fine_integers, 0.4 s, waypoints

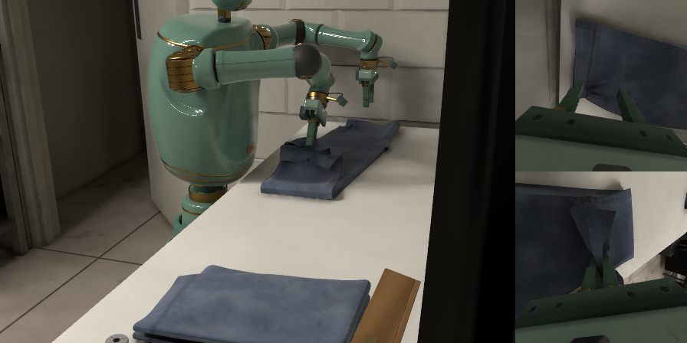R 344 12 101, 1 -57 -82, 1 -82 57, 9. L 410 498 117, 0 0 -100, 0 -100 0, 60. Base. Camera 923 -1831 700, -36 87 -33, 93 37 -4
34426,1226,10088,25360,176,84,860,40997,49820,11665,31390,-14,62,6044,0,0,0

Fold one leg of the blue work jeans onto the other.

34386,3253,7093,24768,168,34,717,40981,49790,11712,31388,-9,72,6044,17,1,0
